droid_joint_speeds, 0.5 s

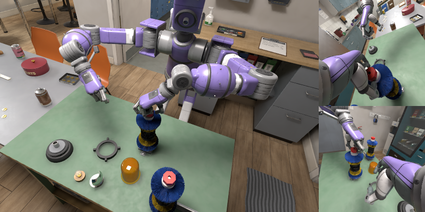R joints 123 64 -83 96 121 -68 -8, 500 -194 257, -28 28 -92, 71 71 0, 30, tips 16 16 107, 16 78 108, 6 44 75, -10 40 66. L joints 132 37 -92 106 95 -57 11, 500 5 245, 0 0 -100, -50 86 0, 32, tips 15 -14 108, 16 -78 108, 6 -44 67, -10 -42 59. Torso joints 399. Base. Camera 948 198 776, -68 -23 -70, -39 92 8

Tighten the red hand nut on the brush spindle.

[0.00, 0.00, 0.00, 0.00, 0.00, 0.00, 0.00, 0.69, 0.000, 0.000, 0.000, 0.000, 0.000, 0.000, 0.000, 0.000, 0.000, 0.000, 0.000, 0.000, 0.26, -0.37, -0.19, 0.24, -0.73, -0.85, 2.47, 0.67, 0.001, -0.006, -0.003, 0.000, 0.000, 0.000, 0.000, -0.001, 0.010, 0.000, 0.004, 0.009, 0.000, 0.000, 0.000, 0.000]
